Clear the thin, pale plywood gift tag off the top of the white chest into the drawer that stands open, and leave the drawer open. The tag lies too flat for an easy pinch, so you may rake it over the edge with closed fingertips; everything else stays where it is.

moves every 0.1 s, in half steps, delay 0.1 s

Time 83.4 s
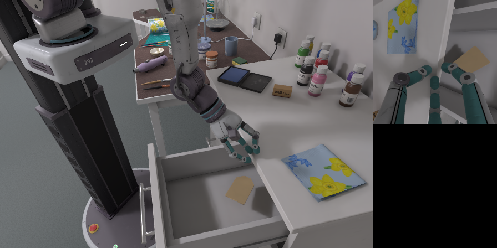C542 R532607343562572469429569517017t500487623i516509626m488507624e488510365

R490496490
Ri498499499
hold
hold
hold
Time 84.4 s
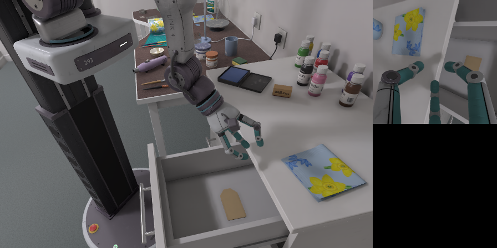C542 R530598341562572468426567506047t500468624i525515624m475515624e485501365

R481420508478474511500t500474499i524514498m476514498
R479428509478474511500i514508498
R479436509477474509500t500496499m495503499
R483454506481480508500i502501500
R486470503487486505500
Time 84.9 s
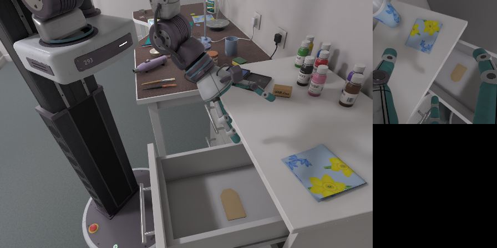C542 R525578344562571467422557475120t500432623i559534623m441534623e478482369

R492486502
hold
hold
hold
R498498498500500500500
hold
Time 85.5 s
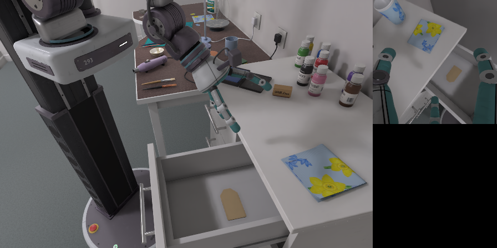C542 R524574345563571467422553466120t500431623i560534623m440534623e476478370

hold
R498500498
hold
hold
hold
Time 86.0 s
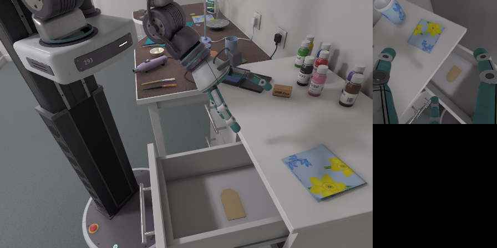C542 R524574345563571467422553466120t500431623i560534623m440534623e476478370

hold
hold
hold
hold
hold
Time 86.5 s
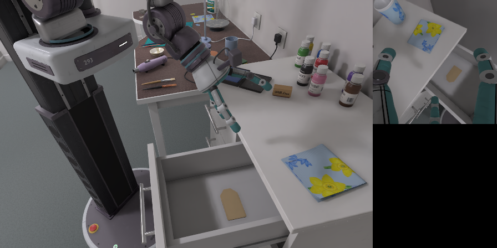C542 R524574345563571467422553466120t500431623i560534623m440534623e476478370

done
